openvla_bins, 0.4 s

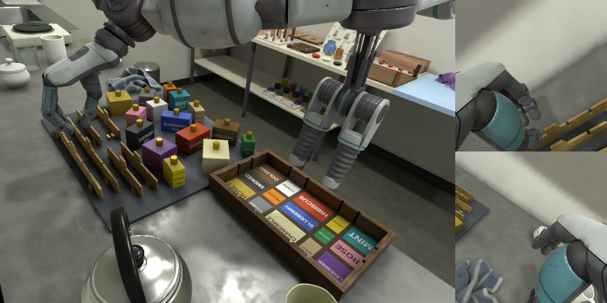R -358 -499 975, -10 82 57, -76 30 -57, 119, tips 21 -14 152, 30 130 154, 6 130 155. L -321 -64 612, -16 86 49, 75 -22 62, 13, tips 22 -41 153, 34 -75 154, 9 -75 154. Base. Camera 1339, 10 -82 -56

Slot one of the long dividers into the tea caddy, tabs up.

128 128 128 128 128 128 255 128 128 128 128 128 128 128 128 128 116 139 138 128 128 128 28 128 128 128 128 128 128 128 128 128 128 128 128
